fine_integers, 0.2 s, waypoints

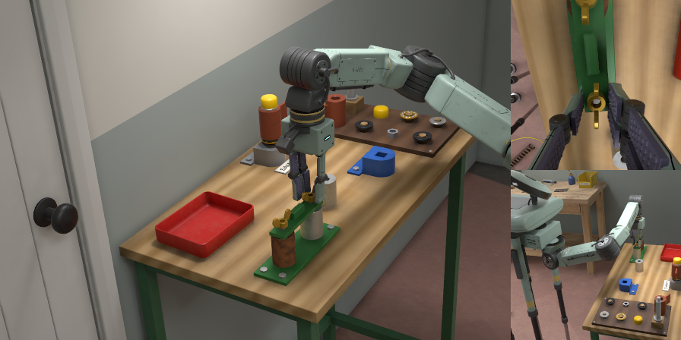R 593 304 110, 0 0 -100, 100 3 0, 28. Base. Camera -223 1352 867, 59 -65 -47, -76 -64 -7
59262,30408,11024,-21839,-22565,26,2796,0,0,0

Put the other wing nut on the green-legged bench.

59266,30414,10943,-21854,-22547,15,1,-2,-7,0
